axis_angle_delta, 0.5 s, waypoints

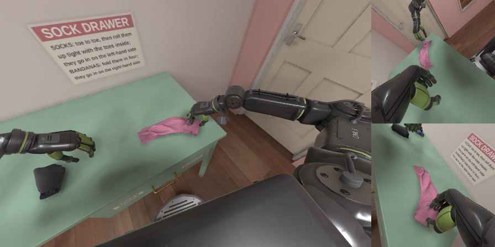R 429 -186 249, 6 7 -100, 61 79 9, 27, tips 15 26 124, 21 68 125, 4 68 125, -13 69 122, -28 71 109. L 377 274 297, 1 0 -100, -19 98 -1, 31, tips 15 -24 124, 21 -70 125, 4 -70 125, -12 -70 122, -28 -73 109. Base. Head -18 52. Camera 93 -23 722, 58 -19 -79, -31 -95 0

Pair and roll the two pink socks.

right position: -0.4 -0.6 -4.4; rotation: 0.81 -0.58 0.00 4.8; gripper: 2.7; thumb: 0.0 0.0 0.0; index: 0.0 0.0 0.0; ring: 0.0 0.1 0.0; little: 0.0 0.0 0.0
left position: 0.0 0.0 0.0; gripper: 3.2; thumb: 0.0 0.0 0.0; index: 0.0 0.0 0.0; middle: 0.0 0.0 0.0; little: 0.0 0.0 0.0
base: 0.0 0.0 0.0
